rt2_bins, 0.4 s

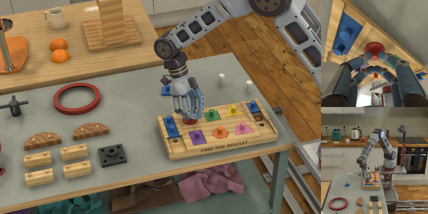R 683 -293 67, -21 30 -93, -80 -60 -2, 9, tips 19 -12 146, 18 13 147, -18 4 144, -18 -7 144. Base. Camera 1068 931 1126, -17 -76 -62, -97 26 -5

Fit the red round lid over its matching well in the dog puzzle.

0 128 128 126 128 128 128 255 128 128 128 128 129 129 128 129 129 128 128 128 128 128 128
